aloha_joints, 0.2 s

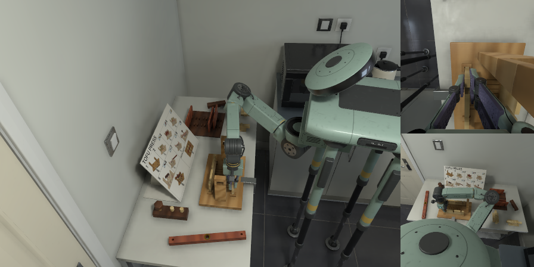R joints 29 109 -74 132 -65 87 5, 469 226 92, -1 2 -100, 98 18 -1, 9. Torso joints 609. Base. Camera 259 1049 1227, 28 -67 -69, -94 -33 -7
[0.507, 1.895, -1.293, 2.309, -1.142, 1.527, 0.093, 0.08, 0.609, 0.000, 0.000, 0.000]

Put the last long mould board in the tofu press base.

[0.503, 1.896, -1.309, 2.318, -1.158, 1.522, 0.102, 0.00, 0.608, 0.000, 0.000, 0.000]
